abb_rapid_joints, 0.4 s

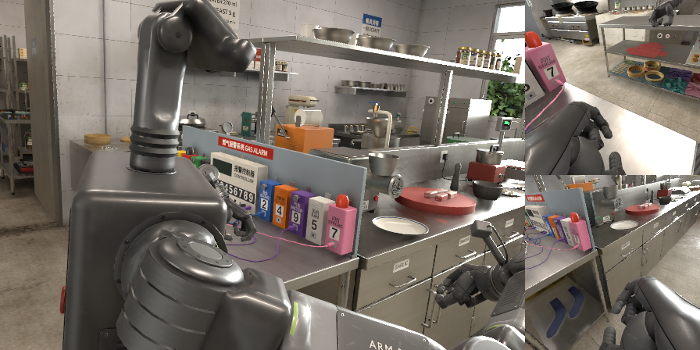R joints 73 16 -53 56 100 -72 -3, 576 14 133, -48 47 -74, 71 71 -1, 10, tips 18 29 106, 17 65 108, 7 43 74, -10 40 66, -21 40 59. L joints -14 49 50 97 96 -99 -21, 292 487 82, -14 -48 -87, -95 30 -1, 10, tips 18 -29 106, 17 -65 107, 6 -43 74, -10 -40 66, -22 -39 59. Torso joints 248. Base. Camera -20 -571 526, 33 92 -21, 94 -32 6
T_ROB_R: MoveAbsJ [73.2,15.8,-53.3,56.5,100.1,-71.8,-2.8], vmax, fine, tool0;
T_ROB_R: g_MoveTo 9.9;
T_ROB_R: Set_thumb [17.6,29.1,106.5];
T_ROB_R: Set_index [17.5,64.9,107.9];
T_ROB_R: Set_middle [6.7,43.2,73.8];
T_ROB_R: Set_ring [-10.2,40.2,65.7];
T_ROB_R: Set_little [-21.2,39.5,59.3];
T_ROB_L: MoveAbsJ [-13.7,49.2,50.3,96.5,96.5,-98.7,-20.5], vmax, fine, tool0;
T_ROB_L: g_MoveTo 10.3;
T_ROB_L: Set_thumb [17.6,-28.9,106.2];
T_ROB_L: Set_index [17.5,-65.1,107.4];
T_ROB_L: Set_middle [6.4,-43.2,74.1];
T_ROB_L: Set_ring [-9.9,-39.9,65.9];
T_ROB_L: Set_little [-21.6,-39.2,59.3];
Set_torso [247.8];
Set_base [0.0,0.0,0.0];

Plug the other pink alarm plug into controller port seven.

T_ROB_R: MoveAbsJ [73.2,15.8,-53.4,56.8,99.9,-71.7,-2.4], vmax, fine, tool0;
T_ROB_R: g_MoveTo 10.1;
T_ROB_R: Set_thumb [16.8,29.2,106.5];
T_ROB_R: Set_index [17.3,65.0,107.9];
T_ROB_R: Set_middle [6.7,43.2,74.0];
T_ROB_R: Set_ring [-10.3,40.1,65.7];
T_ROB_R: Set_little [-20.9,39.6,59.4];
T_ROB_L: MoveAbsJ [-13.7,49.1,50.4,96.1,96.5,-98.8,-20.9], vmax, fine, tool0;
T_ROB_L: g_MoveTo 10.6;
T_ROB_L: Set_thumb [17.7,-28.9,106.2];
T_ROB_L: Set_index [17.7,-65.3,107.1];
T_ROB_L: Set_middle [6.4,-43.1,74.1];
T_ROB_L: Set_ring [-9.9,-39.8,65.9];
T_ROB_L: Set_little [-21.4,-39.3,59.0];
Set_base [-8.6,24.6,0.0];
